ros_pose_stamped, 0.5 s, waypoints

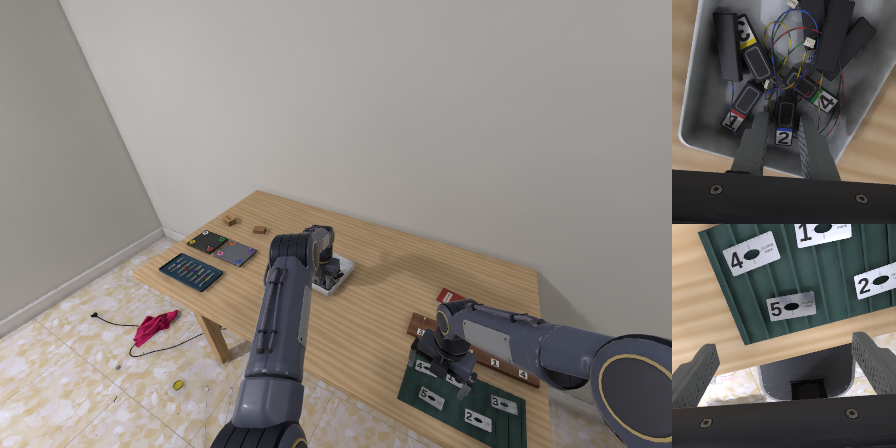R 441 68 921, 0 0 -100, 0 -100 0, 110. L 566 525 820, 0 0 -100, 32 -95 0, 24. Camera 43 56 1603, 63 50 -59, 62 -79 0
right_pose: {position: {x: 0.4408, y: 0.0684, z: 0.9209}, orientation: {x: 1.000, y: 0.000, z: -0.001, w: 0.001}}
right_gripper: {position: 0.1100}
left_pose: {position: {x: 0.5656, y: 0.5250, z: 0.8196}, orientation: {x: 0.987, y: 0.163, z: 0.001, w: 0.001}}
left_gripper: {position: 0.0244}

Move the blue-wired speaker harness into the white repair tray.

right_pose: {position: {x: 0.4409, y: 0.0687, z: 0.9202}, orientation: {x: 1.000, y: 0.000, z: -0.001, w: 0.001}}
left_pose: {position: {x: 0.5656, y: 0.5250, z: 0.8676}, orientation: {x: 0.987, y: 0.163, z: 0.001, w: 0.001}}
